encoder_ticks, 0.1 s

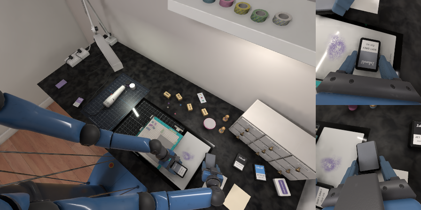R joints 37 23 56 41 -68 -81, 588 -430 33, 56 35 -75, 52 -85 0, 61. L joints -49 30 45 25 -44 137, 445 -301 26, 13 -60 -79, -98 -21 0, 61. Torso joints 714. Camera 335 -348 985, 29 39 -88, 73 -68 -6
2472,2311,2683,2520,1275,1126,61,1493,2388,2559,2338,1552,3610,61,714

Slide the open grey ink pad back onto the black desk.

2455,2302,2697,2499,1348,1227,57,1493,2388,2560,2337,1551,3611,51,714
